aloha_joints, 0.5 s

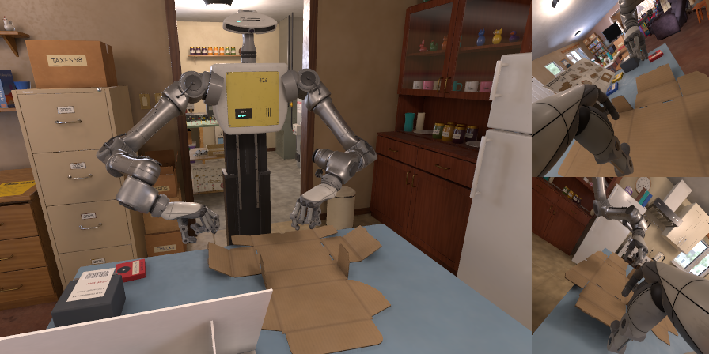R joints 20 51 -23 99 106 -66 -66, 549 -254 95, 3 34 -94, 9 93 34, 29, tips 15 19 122, 17 82 123, 7 47 80, -11 44 71. L joints 28 32 -41 108 54 -54 -13, 593 42 100, 10 -22 -97, -41 88 -24, 28, tips 15 -20 122, 17 -82 123, 6 -47 80, -11 -43 72. Torso joints 838. Base. Camera 1384 -277 542, -92 23 -31, 25 97 -2
[0.495, 0.560, -0.718, 1.892, 0.945, -0.943, -0.222, 0.27, 0.015, -0.020, 0.122, 0.017, -0.082, 0.123, 0.006, -0.047, 0.080, -0.011, -0.043, 0.072, 0.355, 0.897, -0.409, 1.728, 1.843, -1.154, -1.149, 0.28, 0.015, 0.019, 0.122, 0.017, 0.082, 0.123, 0.007, 0.047, 0.080, -0.011, 0.044, 0.071, 0.838, 0.000, 0.000, 0.000]

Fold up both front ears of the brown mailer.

[0.498, 0.555, -0.722, 1.892, 0.937, -0.947, -0.215, 0.27, 0.014, -0.020, 0.122, 0.016, -0.082, 0.123, 0.007, -0.047, 0.080, -0.011, -0.043, 0.071, 0.353, 0.896, -0.405, 1.717, 1.849, -1.159, -1.161, 0.28, 0.015, 0.019, 0.123, 0.017, 0.082, 0.123, 0.006, 0.047, 0.080, -0.011, 0.043, 0.071, 0.838, 0.004, 0.058, -0.078]
